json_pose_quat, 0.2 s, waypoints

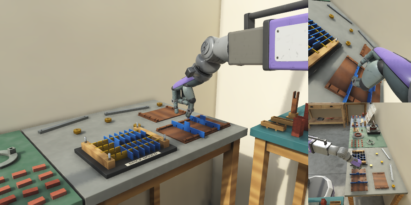R 727 -52 75, 0 0 -100, 99 15 0, 17, tips 15 23 122, 16 73 123, 6 36 87, -8 31 79, -18 32 70. Base. Camera 70 438 337, 83 -49 -27, -51 -86 -1
{"arm": {"position": [0.727, -0.052, 0.075], "rotation": [0.001, 0.650, 0.760, 0.000], "gripper": 0.017, "thumb": [0.015, 0.023, 0.122], "index": [0.016, 0.073, 0.123], "middle": [0.006, 0.036, 0.087], "ring": [-0.008, 0.031, 0.079], "little": [-0.018, 0.032, 0.070]}, "base": [0.000, 0.000, 0.000]}

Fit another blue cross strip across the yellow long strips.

{"arm": {"position": [0.728, -0.073, 0.068], "index": [0.015, 0.073, 0.123], "ring": [-0.008, 0.031, 0.077], "little": [-0.018, 0.032, 0.071]}}
